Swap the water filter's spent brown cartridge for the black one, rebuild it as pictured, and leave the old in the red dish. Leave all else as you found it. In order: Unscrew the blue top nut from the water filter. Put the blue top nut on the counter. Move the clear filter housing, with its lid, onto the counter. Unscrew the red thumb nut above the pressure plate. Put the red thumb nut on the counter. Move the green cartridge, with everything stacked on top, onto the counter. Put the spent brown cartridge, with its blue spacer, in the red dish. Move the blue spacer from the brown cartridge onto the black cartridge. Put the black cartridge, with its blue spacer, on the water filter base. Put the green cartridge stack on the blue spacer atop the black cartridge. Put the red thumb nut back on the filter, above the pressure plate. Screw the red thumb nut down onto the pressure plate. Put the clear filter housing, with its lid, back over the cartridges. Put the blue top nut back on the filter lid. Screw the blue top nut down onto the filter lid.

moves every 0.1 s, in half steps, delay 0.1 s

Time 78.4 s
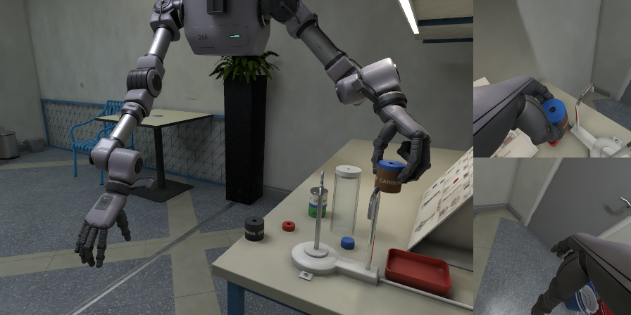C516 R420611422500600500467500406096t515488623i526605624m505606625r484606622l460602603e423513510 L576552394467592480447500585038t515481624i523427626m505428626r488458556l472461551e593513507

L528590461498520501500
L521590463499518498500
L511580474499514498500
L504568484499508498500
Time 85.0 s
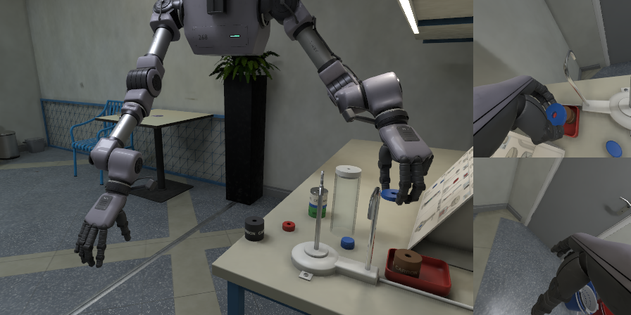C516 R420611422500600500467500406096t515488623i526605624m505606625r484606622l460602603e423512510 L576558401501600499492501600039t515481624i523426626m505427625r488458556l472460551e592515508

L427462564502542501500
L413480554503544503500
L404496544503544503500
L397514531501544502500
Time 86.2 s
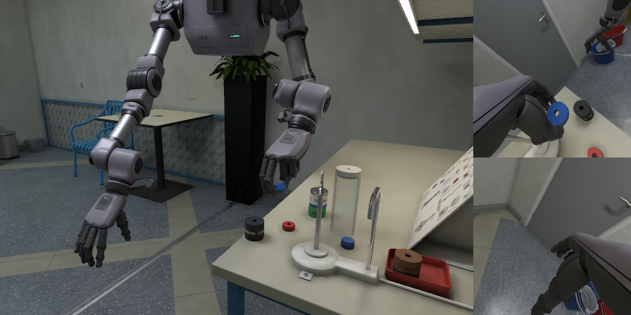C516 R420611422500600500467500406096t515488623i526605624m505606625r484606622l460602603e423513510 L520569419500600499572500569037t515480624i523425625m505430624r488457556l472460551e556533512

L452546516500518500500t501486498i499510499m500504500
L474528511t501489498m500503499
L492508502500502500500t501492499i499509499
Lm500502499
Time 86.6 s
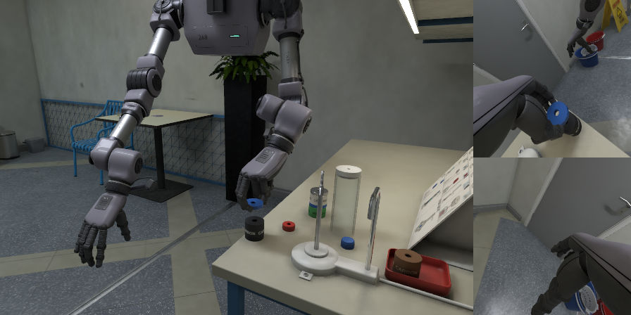C516 R419611422500600500467500406096t515488623i526605624m505606625r484606622l460602603e423513510 L509579422500600500581500559037t515479624i523425626m505430625r488457556l472460551e545535513

hold
L500502500t501490498i499507498m500501500
L505510496
L509518493
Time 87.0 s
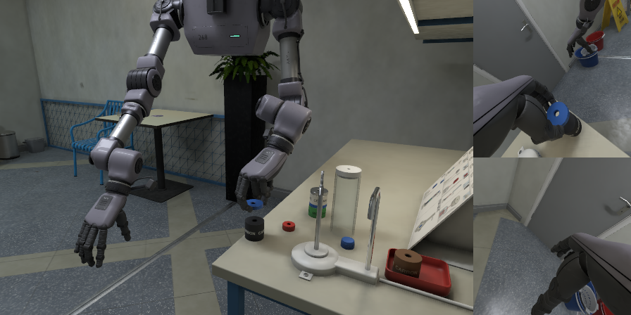C516 R420611422500600500467500406096t515488623i526605624m505606625r484606622l460602603e423513510 L510579422500600500581500559037t515480624i523426626m505430625r488457556l472460551e545535513

L507528494
L501538498
L500534500
L500524500
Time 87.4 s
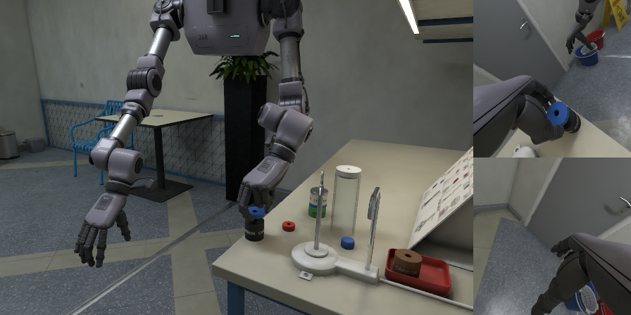C516 R420611422500600500467500406096t515488623i526605624m505606625r484606622l460602603e423513510 L511586421500600500581500559037t515479624i523425625m505430625r488457556l472460551e545535512

L500512500
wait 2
Lt501493499i500506499
Lt500498500i500502500m500501500
Lt500501500i500499500m500499500
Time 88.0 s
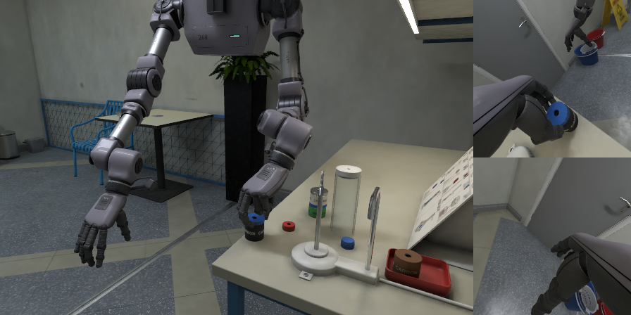C516 R420611422500600500467500406096t515488623i526605624m505606625r484606622l460602603e423513510 L511588421500600500581500559037t515480624i523425625m505430625r488457556l472460551e545535512

hold
Lt500501500i500499500m500498500
Li500499500
Lt500503500i500497500m500497500
Lt500507500i501493500m500492500r500501503l500501502
Lt500509500i501491500m500488500r500502506l501502505
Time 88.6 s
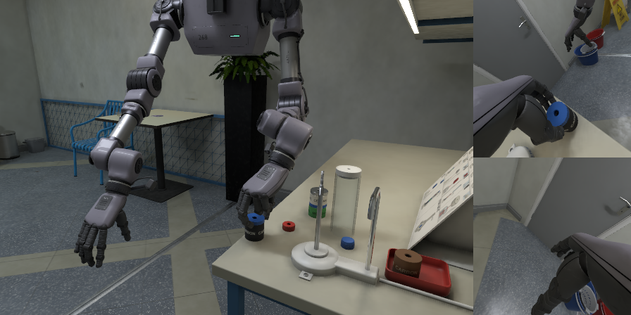C516 R420611422500600500467500406096t515488623i526605624m505606625r484606622l460602603e423513510 L511588421500600500581500559042t515482624i523423625m505427625r488457556l472460551e545535512

Lt500508500i501492500m500489500r500503507l501503505
Li500496500r500502506l500502506
Li500499500r500501504
Lr500500503l500500503
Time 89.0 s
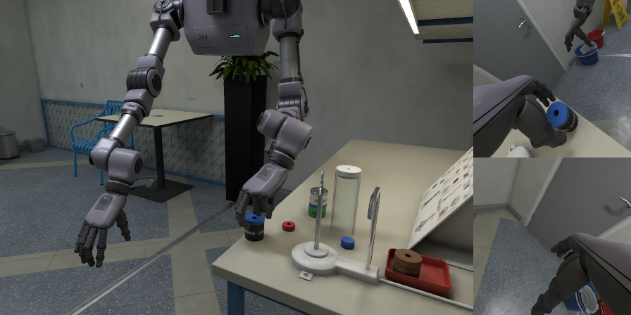C516 R420611422500600500467500406096t515488623i526605624m505606625r484606622l460602603e423513510 L511588421500600500581500559062t515491624i524414625m505415625r489460564l473463557e545535512

hold
hold
hold
L500500500502498501500
L500504500508482508500
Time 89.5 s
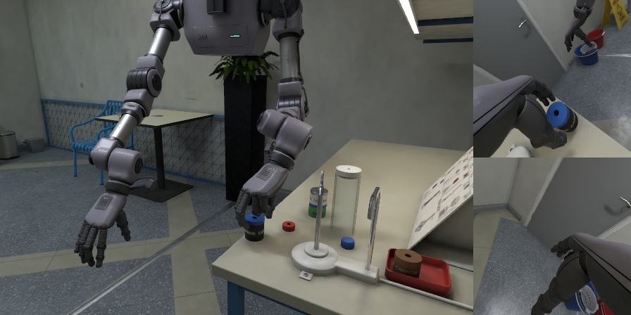C516 R420611422500600500467500406096t515488623i526605624m505606625r484606622l460602603e423513510 L511588421500600500581500559063t515492624i524414625m505414625r489460566l473463559e545535512

L502508499516466514500
L502510501519460517500
L502508499516458520500
L502508501514458521500
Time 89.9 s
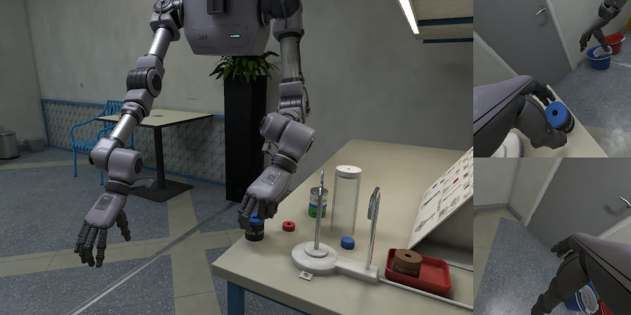C516 R420611422500600500467500406096t515488623i526605624m505606625r484606622l460602603e423513510 L510590421485598511561500579063t515492624i524414625m505414625r489460566l473463559e547535513

L503510503515458523500
L502510501513458523500
L504510501509458524500
L505512503507460523500
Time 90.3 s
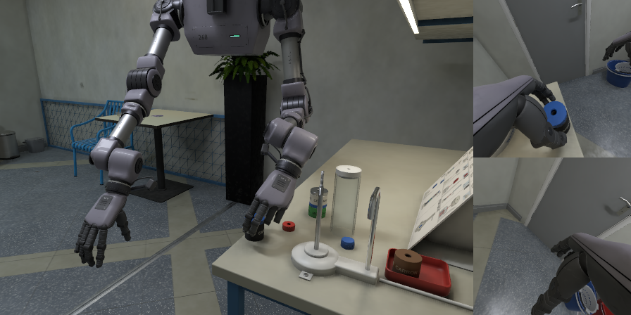C516 R420611422500600500467500406096t515488623i526605624m505606625r484606622l460602603e423513510 L510591421467594513537500593063t515492624i524414625m505414625r489460566l473463559e549535516

L505510503506464521500t500498500i500502500m500502500
L501506502504478513500t500494500i499505500m500505500
L500502500t500491500i499508500m500509500
Lt500489500i499510500m500510500
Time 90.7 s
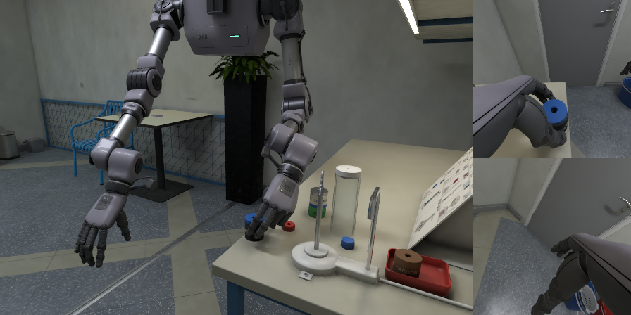C516 R420611422500600500467500406096t515488623i526605624m505606625r484606622l460602603e423513510 L510593422453588508516500599054t515487624i524418625m505419625r489460566l473463559e550536521

Lt500489500i499511500m500511500
Lt500490500i499511500m500510500
Lt501501500i500501500m500501500
Lt501492498i500503499m500502498r500500499l500500499
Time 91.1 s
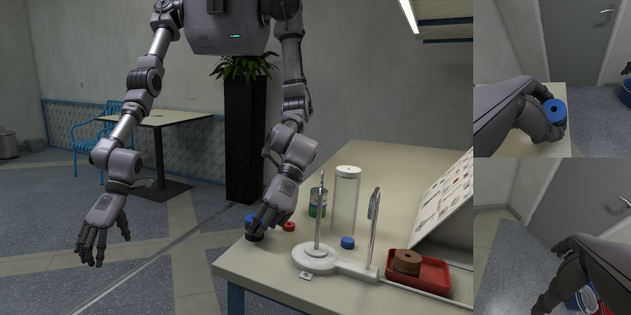C516 R420611422500600500467500406096t515488623i526605624m505606625r484606622l460602603e423513510 L510593422453588508516500599041t514483625i523426626m505427626r489460566l473463559e550536521

Lt502483496i500506498m500505497r500500497l500500498
Lt502477495i499510498m500509497
Lt501480495r500500497l500500497
Lt501479495i499512498m500511497r500500497
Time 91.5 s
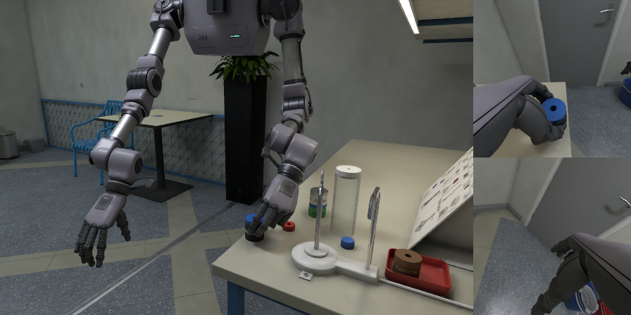C516 R420611422500600500467500406096t515488623i526605624m505606625r484606622l460602603e423513510 L510593422454588508516500599039t515480624i523425625m505426625r489460563l473462557e550536521

Ll500500498
Lr500500497l500500498
Lr500499497l500500498
L500496500
L501478498500498500500r500499497l500499498
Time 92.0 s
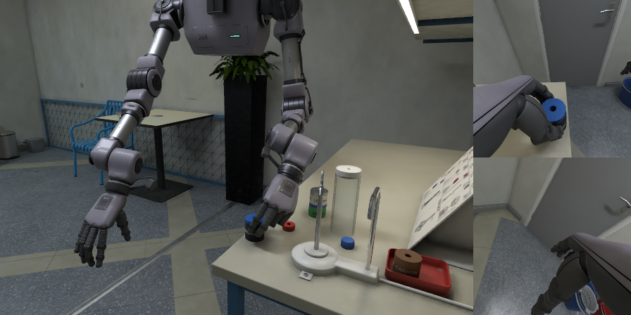C516 R420611422500600500467500406096t515488623i526605624m505606625r484606622l460602603e423513510 L510593422454588508516500599039t514480624i523425625m505427625r488459559l473462554e550536521

L505456496500496500500
L512430492500486500500
L519416486500476500500r500499499l500499499
L522414483500470500500
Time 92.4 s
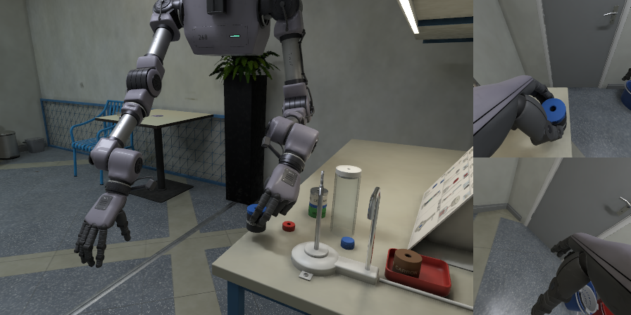C516 R420611422500600500467500406096t515488623i526605624m505606625r484606622l460602603e423513510 L512581420453588504508500600039t514480624i523425625m505427625r488458556l473462552e553536523

L524418483500468500500
L523422485500466500500
L523428485500466500500t503479495l500499499
L522430483500464500500
